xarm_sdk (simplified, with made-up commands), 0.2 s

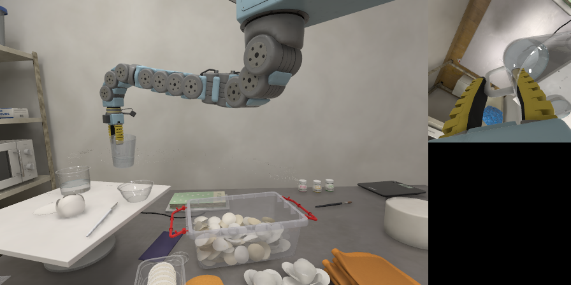R 816 189 288, 6 -1 -100, -100 -5 -6, 40. Base. Camera -219 561 410, 71 -69 -14, -70 -71 -4
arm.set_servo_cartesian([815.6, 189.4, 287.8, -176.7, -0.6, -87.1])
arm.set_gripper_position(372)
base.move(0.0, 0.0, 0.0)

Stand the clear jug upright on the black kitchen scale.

arm.set_servo_cartesian([807.1, 148.8, 263.8, -181.2, -0.6, -79.1])
arm.set_gripper_position(295)
base.move(-0.1, 0.0, 0.0)
